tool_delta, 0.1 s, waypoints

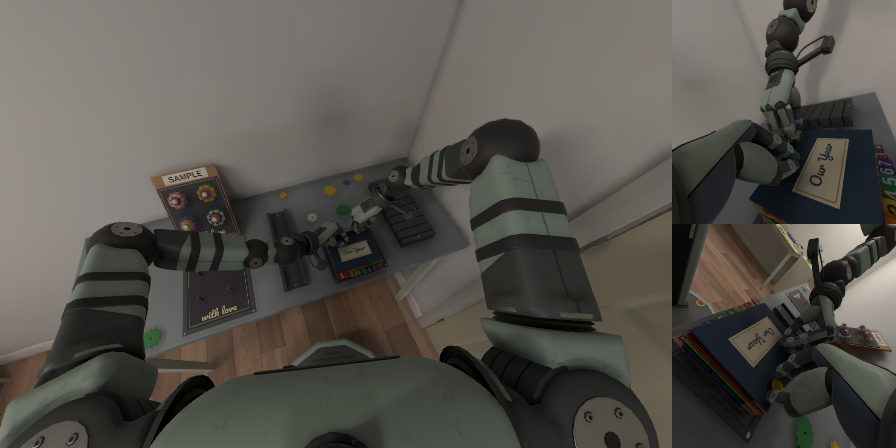R 81 624 379, 0 100 -1, -95 0 -33, 10, tips 12 26 104, 20 48 105, 5 49 105, -8 35 48. L 25 621 335, 59 80 4, -36 31 -88, 0, tips 13 -35 104, 20 -41 105, 6 -42 105, -9 -35 50. Base. Head -6 57. Camera 685, 0 84 54, 100 0 0

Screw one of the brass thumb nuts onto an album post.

R501499500501500498490t505525490i498488496m499487494r500500501 L498502503498498500501t500497500i500501500m499502500r500500499 B500500500 E499499
